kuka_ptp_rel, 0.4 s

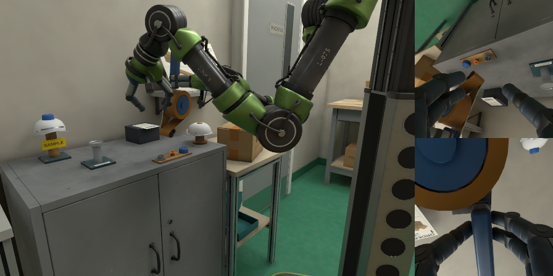R joints -48 16 99 -94 -102 -24, 592 -1 407, 97 -26 0, 26 96 4, 15, tips 0 -19 144, 12 14 146, -12 14 146. L joints 13 19 120 18 -98 -145, 576 219 348, 13 -55 -82, 90 41 -13, 46, tips 0 32 146, 12 -31 147, -12 -31 147. Torso joints 685. Base. Camera 252 872 436, 24 -94 -25, -97 -25 -1

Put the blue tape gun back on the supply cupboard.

R: PTP_REL {A1 0.00, A2 0.11, A3 -0.19, A4 0.01, A5 0.00, A6 0.04}
R: GRIP(0.5)
L: PTP_REL {A1 0.05, A2 0.11, A3 -0.17, A4 0.05, A5 0.02, A6 -0.03}
L: GRIP(46.0)
SET_base({forward -0.1, left -0.2, turn_left 0.00})
